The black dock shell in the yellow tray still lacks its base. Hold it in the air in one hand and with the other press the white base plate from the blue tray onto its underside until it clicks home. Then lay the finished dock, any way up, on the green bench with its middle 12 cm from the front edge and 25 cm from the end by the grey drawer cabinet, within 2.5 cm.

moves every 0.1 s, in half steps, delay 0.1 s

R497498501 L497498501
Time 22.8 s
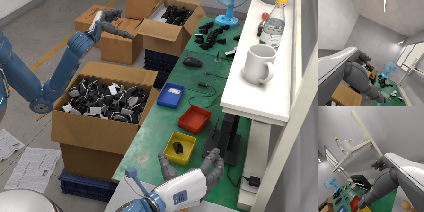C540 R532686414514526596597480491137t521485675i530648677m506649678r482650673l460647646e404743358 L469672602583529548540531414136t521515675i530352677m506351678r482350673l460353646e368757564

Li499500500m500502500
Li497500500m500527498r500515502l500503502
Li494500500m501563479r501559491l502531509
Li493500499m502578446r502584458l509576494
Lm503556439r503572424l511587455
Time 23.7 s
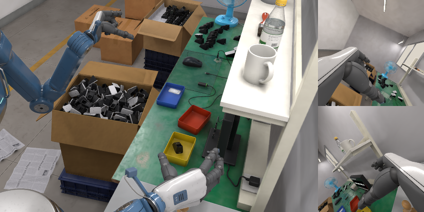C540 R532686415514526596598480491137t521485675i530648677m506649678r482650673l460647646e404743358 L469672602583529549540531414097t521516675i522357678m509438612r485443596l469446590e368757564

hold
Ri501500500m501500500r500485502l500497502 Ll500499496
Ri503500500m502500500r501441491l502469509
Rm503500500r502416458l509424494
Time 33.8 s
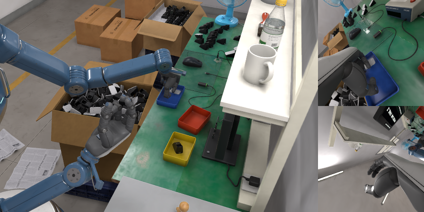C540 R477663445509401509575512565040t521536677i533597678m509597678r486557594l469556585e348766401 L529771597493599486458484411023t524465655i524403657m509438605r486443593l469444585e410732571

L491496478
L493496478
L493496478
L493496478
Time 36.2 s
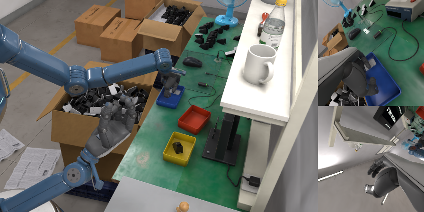C540 R477663445509401509575512565040t521536677i533597678m509597678r486557594l469556585e348766401 L530771598494599486457484411023t524465655i524403657m509438605r486443593l469444585e410732571

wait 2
L497498497i500499500
L496498494
L493498485
L491496478
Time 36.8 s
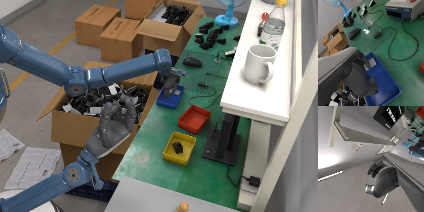C540 R477663445509401509575512565040t521536677i533597678m509597678r486557594l469556585e348766401 L530771598494599486457485411023t524464655i524402656m509438605r486443593l469444585e410732571

L490496475
L490496475
L490498475
L491498473i500501500
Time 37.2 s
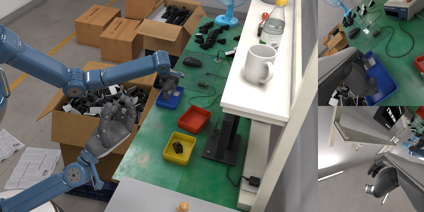C540 R477663445509401509575512565040t521536677i533597678m509597678r486557594l469556585e348766402 L528771593494599486457485411023t524464655i524402656m509438605r486443593l469444585e409734570

L492498476
L491498478
L493496485
hold
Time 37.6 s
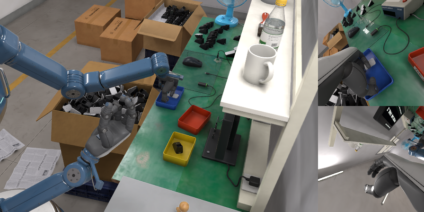C540 R477663445509401509575512565040t521536677i533597678m509597678r486557594l469556585e348766402 L526771589494599486457485411022t524464655i524403656m509438605r486443593l469444585e407736568

hold
hold
L499494497492500504500
L498492495487500508500
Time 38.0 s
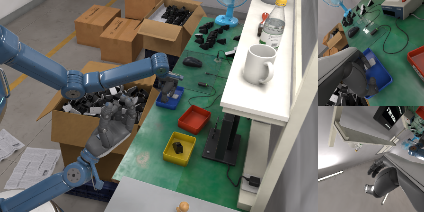C540 R477663445509401509575512565040t521536677i533597678m509597678r486557594l469556585e348766402 L526771589493599486457484411022t524464655i524403656m509438605r486443593l469444585e407736568

L496492492482500508500i500499500
L496492488482500508500
L496492488487500506500
L497494490492500504500
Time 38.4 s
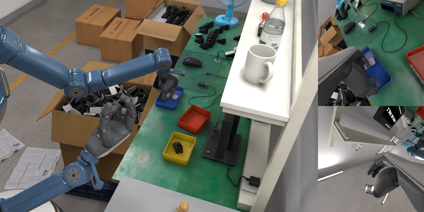C540 R477663445509401509575512565040t521536677i533597678m509597678r486557594l469556585e348766401 L526770587488596474459471414023t524464655i524402656m509438605r486443593l469444585e411734567

hold
hold
L501496504505500498500
L504496512512500496500
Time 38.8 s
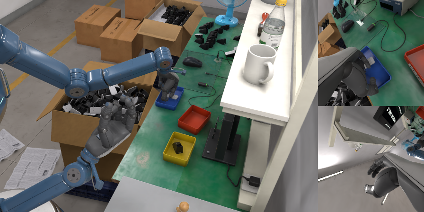C540 R477663445509401509575512565040t521536677i533597678m509597678r486557594l469556585e348766401 L525770586487595472459469414023t524464655i524402656m509438605r486443593l469444585e412733567

L509498522520500490500e488502515
L512498532528502487500
L514498539531502484500
L515498535529502485500
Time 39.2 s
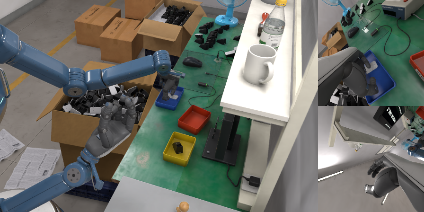C540 R477663445509401509575512565040t521536677i533597678m509597678r486557594l469556585e348766401 L528770592493599487457485411023t524464655i524402656m509438605r486443593l469444585e409734570

L511506523521500489500
L504510512513500494500
L499508502506500496500
L498500499
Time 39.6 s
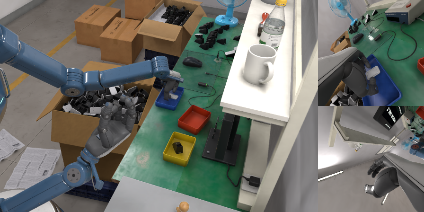C540 R477663445509401509575512565040t521536677i533597678m509597678r486557594l469556585e348766401 L531772597499600500456499410023t524464655i524402656m509438605r486443593l469444585e406735571

hold
hold
L500500500
L499504504
L499506504
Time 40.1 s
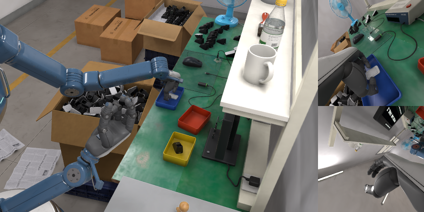C540 R477663445509401509575512565040t521536677i533597678m509597678r486557594l469556585e348766401 L531772598500600500456500410023t524464655i524402656m509438605r486443593l469444585e406736571

Li500501500
hold
hold
hold
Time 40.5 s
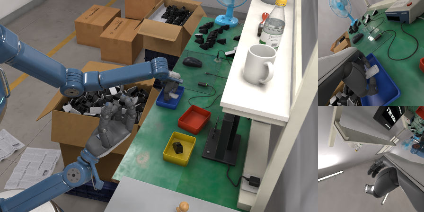C540 R477663445509401509575512565040t521536677i533597678m509597678r486557594l469556585e348766401 L531774598500600500456500410022t524464655i524403656m509438605r486443593l469444585e405736571

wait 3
L498498499
L498500499
hold
hold
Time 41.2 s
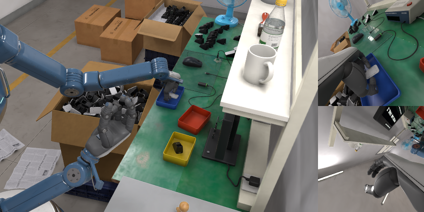C540 R477663445509401509575512565040t521536677i533597678m509597678r486557594l469556585e348766402 L531774598500600500456500410022t524464655i524403656m509438605r486443593l469444585e405736571

L499498497t500498500i500501501
Lt501495500i501504501
hold
Lt500496500i500505500
Lt500498500i500505500
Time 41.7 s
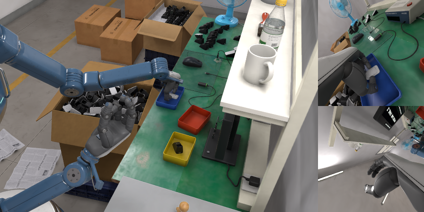C540 R477663445509401509575512565040t521536677i533597678m509597678r486557594l469556585e348766402 L531774598500600500456500410016t524460655i525407657m509438605r486443593l469444585e405736571

Lt500498500i500505500
Lt500501499i500501499
Lt500498498i500503498m500500496r500499497l501500497
Lr500500496l501499496
Lt501496499i501504499m500500495r500500496
